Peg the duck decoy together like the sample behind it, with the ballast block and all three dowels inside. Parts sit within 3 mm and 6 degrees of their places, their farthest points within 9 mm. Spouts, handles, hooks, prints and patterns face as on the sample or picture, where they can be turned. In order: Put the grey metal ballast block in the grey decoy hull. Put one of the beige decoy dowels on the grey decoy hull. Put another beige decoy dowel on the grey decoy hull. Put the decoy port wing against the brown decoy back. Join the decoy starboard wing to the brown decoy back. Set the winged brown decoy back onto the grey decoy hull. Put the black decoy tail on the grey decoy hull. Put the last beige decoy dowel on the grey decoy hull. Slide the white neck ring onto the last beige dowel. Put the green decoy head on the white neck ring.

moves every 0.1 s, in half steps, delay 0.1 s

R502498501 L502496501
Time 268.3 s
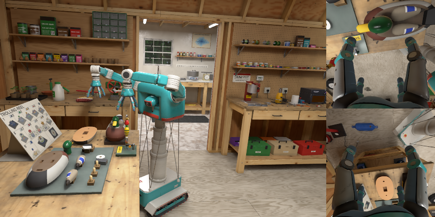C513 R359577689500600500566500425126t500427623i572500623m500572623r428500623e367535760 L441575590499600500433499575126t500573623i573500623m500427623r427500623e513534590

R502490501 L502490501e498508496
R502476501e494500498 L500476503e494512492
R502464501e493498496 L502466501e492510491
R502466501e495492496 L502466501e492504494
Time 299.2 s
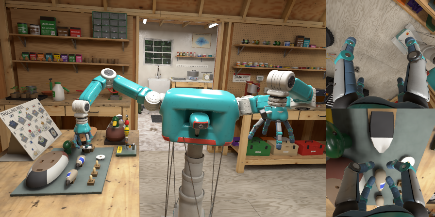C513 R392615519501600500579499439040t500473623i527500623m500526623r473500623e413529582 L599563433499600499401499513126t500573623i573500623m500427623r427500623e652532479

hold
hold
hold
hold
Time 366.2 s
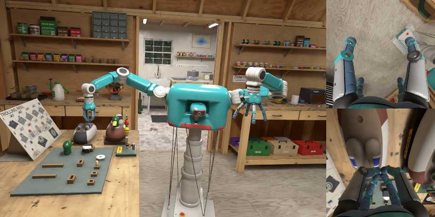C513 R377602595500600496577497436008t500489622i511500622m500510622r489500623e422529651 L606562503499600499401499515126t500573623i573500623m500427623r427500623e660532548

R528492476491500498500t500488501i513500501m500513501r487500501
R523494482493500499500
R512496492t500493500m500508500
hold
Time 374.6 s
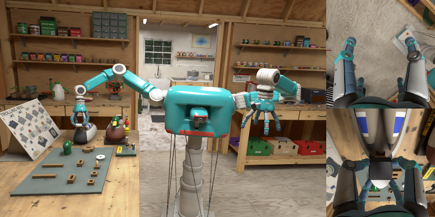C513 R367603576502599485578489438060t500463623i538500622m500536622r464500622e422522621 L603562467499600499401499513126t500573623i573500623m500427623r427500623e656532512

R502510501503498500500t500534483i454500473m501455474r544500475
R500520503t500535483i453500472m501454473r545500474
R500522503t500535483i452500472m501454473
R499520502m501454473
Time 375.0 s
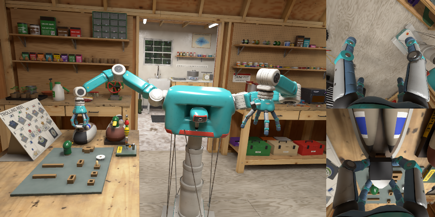C513 R367607577502599486578490439059t500464622i537500622m500536622r465500622e421523620 L603562467499600499401499513126t500573623i573500623m500427623r427500623e656532512

R500516500m502454473
R500512500m502454473
R502506501m502454473
Rm502454473
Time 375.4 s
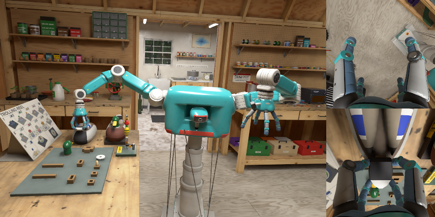C513 R367610576502599486578490439058t500464622i537500622m500536622r465500622e420524619 L603562467499600499401499513126t500573623i573500623m500427623r427500623e656532512

Rm502454473
R500502503m502454473
R500504503m502454473
R500512503m502454473
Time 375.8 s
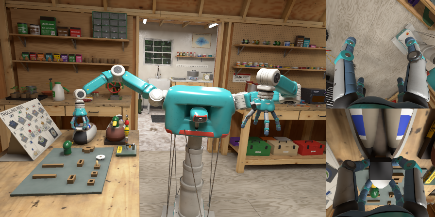C513 R367610576502599486578490439058t500464622i537500622m500536622r465500622e420524619 L603563467499600499401499513126t500573623i573500623m500427623r427500623e656532512

R500520503m502454473
R500530503m502454472
R500536503501498498500m502454472
R500532503m502454472
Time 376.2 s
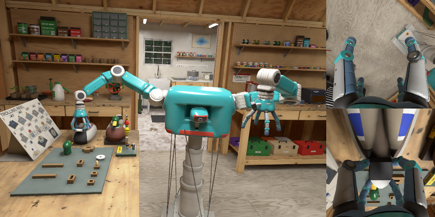C513 R367613576502599486578490439058t500464622i537500622m500536622r465500622e420525618 L604563467499600499401499513126t500573623i573500623m500427623r427500623e656532512

R500530503i453500473r545500473
R500532503
hold
hold
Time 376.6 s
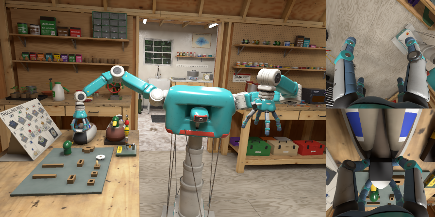C513 R367613576501599486579490439058t500464622i537500622m500536622r465500622e419526617 L604563467499600499401499513126t500573623i573500623m500427623r427500623e656532512

R500514503t500519494i472500491m500473491r526500491
R500500503t500500501i499500500m500500501r501500500
R500498503t500499500i501500500m500501500r499500500
Rt500498500i502500500m500502500r498500500
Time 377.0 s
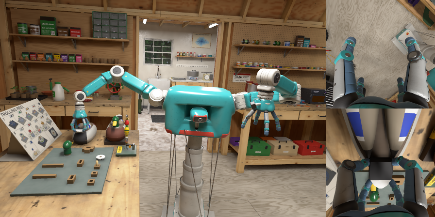C513 R367613576502599486579490439063t500462623i539500622m500538623r463500622e420525618 L603563467499600499401499513126t500573623i573500623m500427623r427500623e656532512

Rt500497499i502500500m500502499r497500500
Ri502500500m500502500
Rt500498500i502500500m500502500r498500500
Rt500499500r499500500
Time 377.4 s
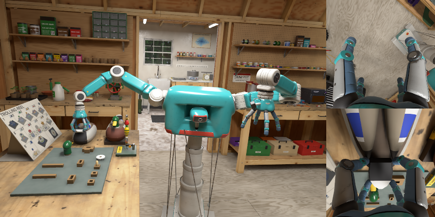C513 R367613576502599486579490439068t500459622i541500622m500540622r460500622e420525618 L603562467499600499401499513126t500573623i573500623m500427623r427500623e656532512

hold
Rt500501500
hold
hold
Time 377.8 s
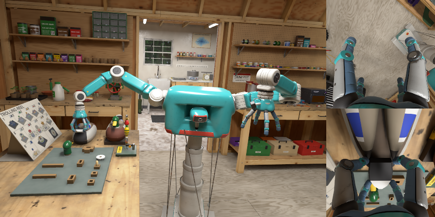C513 R367613576502599486579490439069t500458622i542500622m500541622r460500622e420525618 L603562467499600499401499513126t500573623i573500623m500427623r427500623e656532512

R500478503
R503460497t500501500i499500500m500499500r501500500
R515454479m500500501r500500501
R529460456502500501500t500502501i496500501m500498501r502500501
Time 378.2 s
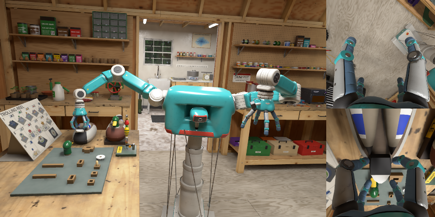C513 R368607575502599486579490439067t500459622i542500622m500540623r460500622e421523619 L603562467499600499401499513126t500573623i573500623m500427623r427500623e656532512

R544470432504500501500t500506500i490500499m500490499r510500499e501498498
R555478416504500501500t500502501i498500501m500497500r503500500
R560486407504500501500t500501500i498500500m500498500r502500500
R560494407506500499500t500511498i486500497m500486497r514500497
